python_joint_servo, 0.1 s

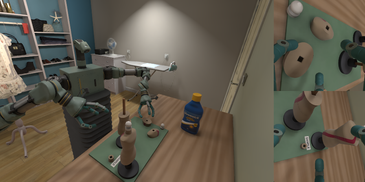R joints 76 60 -48 119 -112 84 -123, 509 -192 267, 47 58 -66, 86 -46 21, 103, tips 0 -74 147, 60 35 147, -31 18 147. L joints 87 65 -97 124 -134 46 23, 529 207 100, 58 -45 -68, 54 -42 73, 85, tips 0 51 147, 44 -25 147, -44 -25 147. Torso joints 453. Base. Camera 990 -461 647, -60 69 -40, 75 66 3
right.servo_j([1.318, 1.042, -0.843, 2.082, -1.963, 1.461, -2.143])
right.gripper.move(0.103)
right.move_thumb(0.000, -0.074, 0.147)
right.move_index(0.060, 0.035, 0.147)
right.move_middle(-0.031, 0.018, 0.147)
left.servo_j([1.513, 1.130, -1.699, 2.158, -2.344, 0.810, 0.394])
left.gripper.move(0.085)
left.move_thumb(0.000, 0.051, 0.147)
left.move_index(0.044, -0.025, 0.147)
left.move_middle(-0.044, -0.025, 0.147)
torso.move(0.453)
base.move(0.000, 0.000, 0.000)

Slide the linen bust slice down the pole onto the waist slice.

right.servo_j([1.319, 1.041, -0.844, 2.084, -1.965, 1.462, -2.140])
right.gripper.move(0.104)
right.move_middle(-0.030, 0.018, 0.146)
left.servo_j([1.491, 1.129, -1.700, 2.155, -2.368, 0.798, 0.407])
left.gripper.move(0.086)
left.move_index(0.044, -0.026, 0.147)
